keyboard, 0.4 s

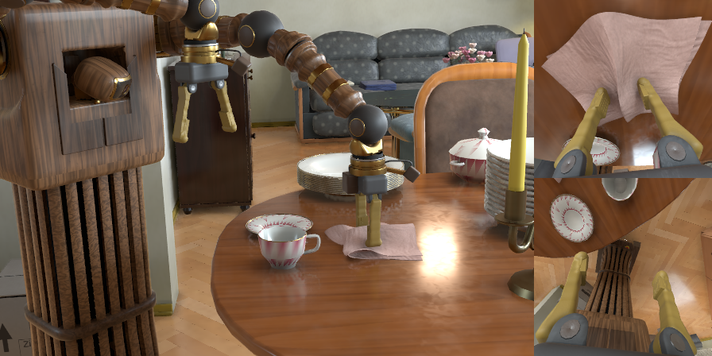R -117 215 1158, 0 100 0, -69 0 -72, 100. L 175 431 1191, 0 100 0, 21 0 -98, 45. Camera 450, -1 26 97, 100 4 0

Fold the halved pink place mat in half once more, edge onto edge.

L> r1 w1 x20
